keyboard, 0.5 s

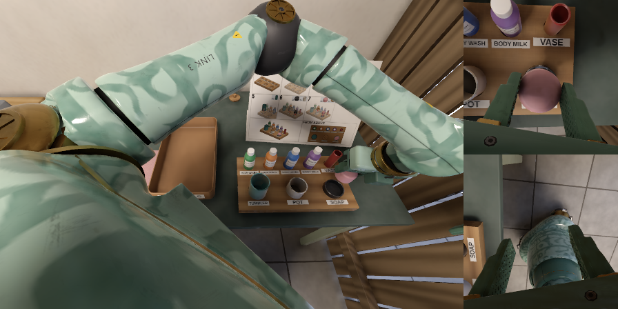R 447 340 33, -1 100 -2, 34 -1 -94, 59. L 312 384 220, 7 94 34, 98 0 -19, 43. Base. Head 42 55. Camera 1349, 0 82 58, 100 0 0

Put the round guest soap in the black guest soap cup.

L> d7 f51 s4 q1 x3
